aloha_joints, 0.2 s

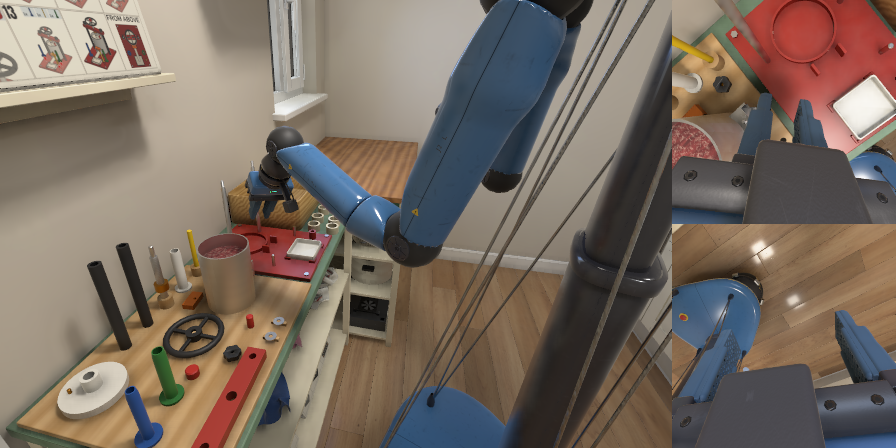R joints 46 1 113 0 -115 -46, 323 -467 142, 0 0 -100, 0 -100 0, 94. L joints -9 10 105 1 -82 -22, 593 127 184, 52 -10 -85, -47 -86 -18, 24. Torso joints 803. Base. Camera 26 682 557, 47 -75 -47, -85 -53 1
[-0.163, 0.171, 1.826, 0.018, -1.438, -0.383, 0.26, 0.803, 0.023, 1.981, 0.001, -2.003, -0.802, 1.00, 0.803, 0.000, 0.000, 0.000]

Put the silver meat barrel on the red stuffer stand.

[-0.125, 0.230, 1.809, 0.005, -1.568, -0.130, 0.26, 0.803, 0.023, 1.980, 0.001, -2.003, -0.802, 1.00, 0.803, 0.000, 0.000, 0.000]
